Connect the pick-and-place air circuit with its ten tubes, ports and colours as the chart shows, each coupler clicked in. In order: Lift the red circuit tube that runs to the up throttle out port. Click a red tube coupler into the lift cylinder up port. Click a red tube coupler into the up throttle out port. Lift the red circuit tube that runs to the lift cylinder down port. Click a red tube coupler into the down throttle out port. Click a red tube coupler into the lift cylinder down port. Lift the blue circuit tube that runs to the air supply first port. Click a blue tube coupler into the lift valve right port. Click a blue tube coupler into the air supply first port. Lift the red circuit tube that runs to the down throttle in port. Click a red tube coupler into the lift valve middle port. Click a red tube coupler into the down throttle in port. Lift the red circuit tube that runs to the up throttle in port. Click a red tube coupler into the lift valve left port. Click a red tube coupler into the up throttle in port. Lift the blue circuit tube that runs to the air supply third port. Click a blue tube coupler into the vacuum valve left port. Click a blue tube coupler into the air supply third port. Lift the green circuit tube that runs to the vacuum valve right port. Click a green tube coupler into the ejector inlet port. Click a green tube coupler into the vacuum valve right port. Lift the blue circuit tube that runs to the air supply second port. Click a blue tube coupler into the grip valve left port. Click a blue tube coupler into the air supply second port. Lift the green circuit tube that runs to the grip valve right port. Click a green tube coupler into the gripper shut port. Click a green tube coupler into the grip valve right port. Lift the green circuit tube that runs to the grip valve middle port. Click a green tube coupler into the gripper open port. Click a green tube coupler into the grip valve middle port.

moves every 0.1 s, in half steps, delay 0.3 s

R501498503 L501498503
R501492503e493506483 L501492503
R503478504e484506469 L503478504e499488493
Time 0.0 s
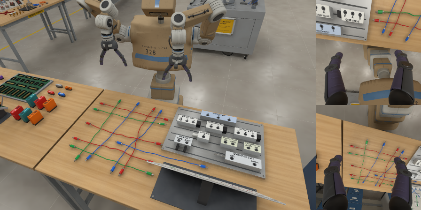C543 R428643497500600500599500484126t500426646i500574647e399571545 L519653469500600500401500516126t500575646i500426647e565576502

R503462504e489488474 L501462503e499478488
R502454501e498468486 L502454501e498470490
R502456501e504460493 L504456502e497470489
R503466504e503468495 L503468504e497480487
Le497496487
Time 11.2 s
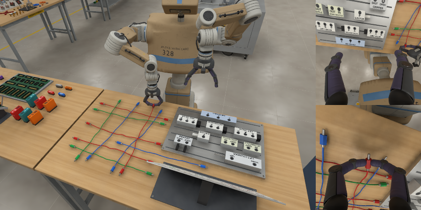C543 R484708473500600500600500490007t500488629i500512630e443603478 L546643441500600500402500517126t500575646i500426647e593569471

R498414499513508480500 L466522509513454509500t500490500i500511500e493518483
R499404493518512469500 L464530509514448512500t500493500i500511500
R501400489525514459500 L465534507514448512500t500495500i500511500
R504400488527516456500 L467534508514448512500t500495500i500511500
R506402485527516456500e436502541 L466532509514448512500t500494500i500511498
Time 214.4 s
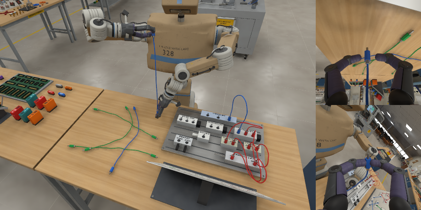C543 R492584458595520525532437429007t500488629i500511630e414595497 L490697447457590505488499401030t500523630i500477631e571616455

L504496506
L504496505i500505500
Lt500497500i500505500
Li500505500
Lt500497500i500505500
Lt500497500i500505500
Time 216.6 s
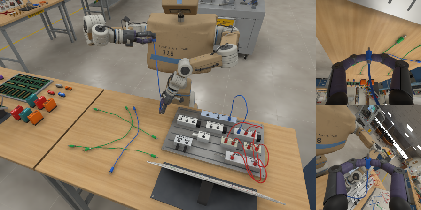C543 R493595458594523527535432435007t500488629i500511630e414598496 L499692447460592498503499400007t500513629i500489630e581610452

R534562486448476509500 L611494498499440493500
R534562486451476508500 L608498499498442495500
R537562485449476508500 L609500498497442496500e550486503
R537562485449478508500 L608502495495442497500e548470507
R537560485449478508500 L607502492496444500500e546474510
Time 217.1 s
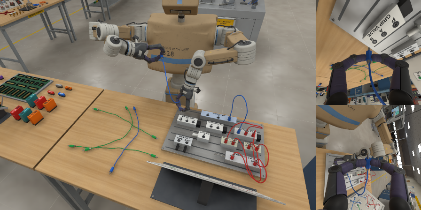C543 R502614453584543532550416481007t500488629i500511630e424591492 L528690445473594479553496415007t500513629i500489630e598607451

R537560485449478508500 L606504487494444504500e550482512
R538562483449476508500 L608506479493444505500e560482515
R537562485449476508500 L600508463494446508500e563496517
R536560487449478508500 L584510451494448508500
R536562487449478508500 L555514441494454508500
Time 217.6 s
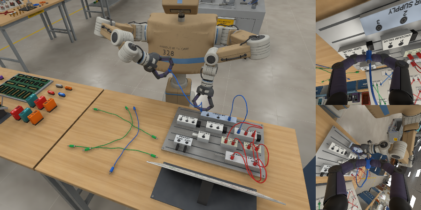C543 R511632448574562525554423533007t500488629i500511630e433587489 L557691441487592464589495454007t500513629i500489630e613601454

R532560485449478508500e532492494 L526516437494464508500
R532562485447478507500e532492494 L507512443495480504500
R533562488447476507500 L499508459e500522496
R533564488447476507500 L496502478498500499500e502520496
R531564489450478506500 Le501512498
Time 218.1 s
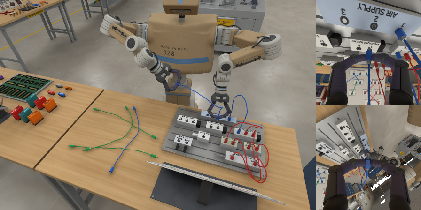C543 R521649443565576509546452575007t500488629i500511630e441585487 L573695426496590456600502494007t500513629i500489630e622605456

R527566491454480506500
R521562495461484505500
R511538497477492502500
hold
hold
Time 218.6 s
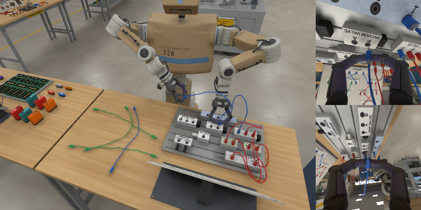C543 R529668438560579488529493596007t500488629i500511630e449588484 L573696421496589455600501495007t500513629i500489630e622608455

R498496504500500500500
Ri500477482
hold
hold
R496498503 L496496503
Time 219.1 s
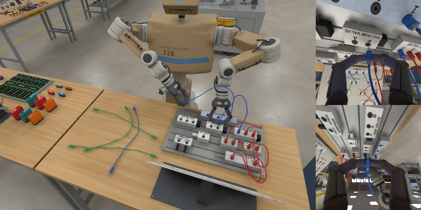C543 R530671438560578484526500596007t500488629i500511630e450589483 L573696421496589455600501494007t500513629i500489630e622608455

R495496502 L494496504
R495496502
hold
Lt500485490i500525480
R498498504
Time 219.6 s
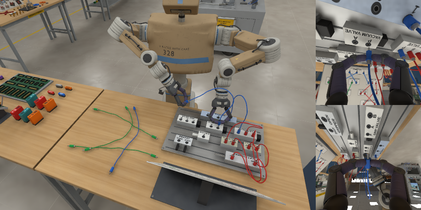C543 R530671438560578484526499596007t500488629i500511630e449588483 L573696421496589455600501494007t500513629i500489630e621607455

hold
hold
L499506502
L499514502
L498514499502500501500
L498508499
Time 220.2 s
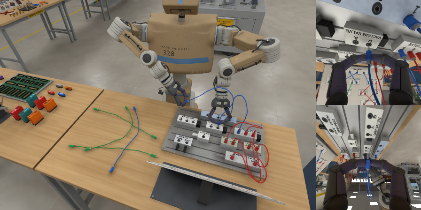C543 R529671438560578484526499596007t500488629i500511630e449588483 L573696421496589455600501494007t500513629i500489630e621608455

L498504499
L499504502
L498506504
L498506504
hold
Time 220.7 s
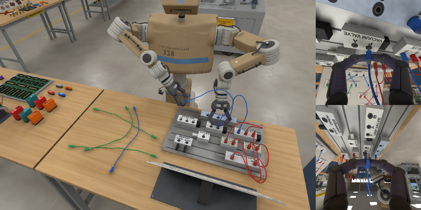C543 R529671438560578484526499596007t500488629i500511630e449588483 L573700421496590456600502494007t500513629i500489630e621610455

hold
hold
L498508504499500502500
L499516502497500501500
L499518502
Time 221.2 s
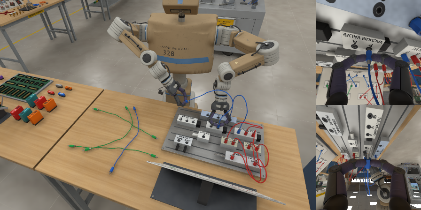C543 R529671438560578484526499596007t500488629i500511630e449589483 L572701421496590456600502494007t500513629i500489630e621611455

L499518502
L499520502
L499518502
Li500524484
hold
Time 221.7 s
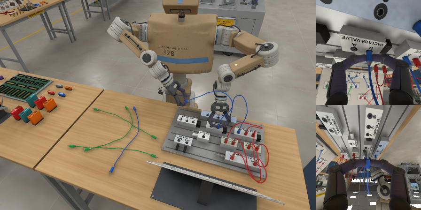C543 R529671438560578484526499596007t500488629i500511630e449589483 L572704420496589455600502494008t500514629i500490629e621613454

L501508503
L501502503
L500498504
L500496504
L500496504
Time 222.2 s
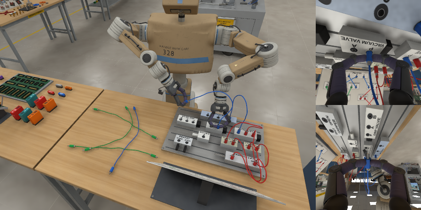C543 R529671438560578484526499596007t500488629i500511630e449589483 L572704420496589455600502494008t500514629i500490629e621613454

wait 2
Lt500492495i500514492
Lt500501500i500501500
Lt500502500i500498500
Lt500504500i500496500
Lt500510500i500488500
